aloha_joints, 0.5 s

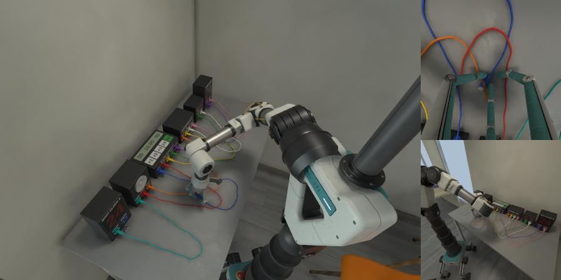R joints -25 54 1 120 -136 84 162, 267 -348 18, 3 -4 -100, 75 66 0, 24, tips 0 -19 200, 16 9 199, -16 9 199. Torso joints 479. Base. Camera 370 202 1029, -17 -66 -73, -98 21 4
[-0.442, 0.937, 0.011, 2.098, -2.368, 1.462, 2.834, 0.14, 0.000, -0.019, 0.200, 0.016, 0.009, 0.199, -0.016, 0.009, 0.199, 0.479, 0.000, 0.000, 0.000]

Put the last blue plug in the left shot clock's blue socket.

[-0.443, 0.930, 0.005, 2.089, -2.379, 1.450, 2.830, 0.09, 0.000, -0.013, 0.200, 0.012, 0.007, 0.199, -0.012, 0.007, 0.199, 0.479, 0.000, 0.000, 0.000]
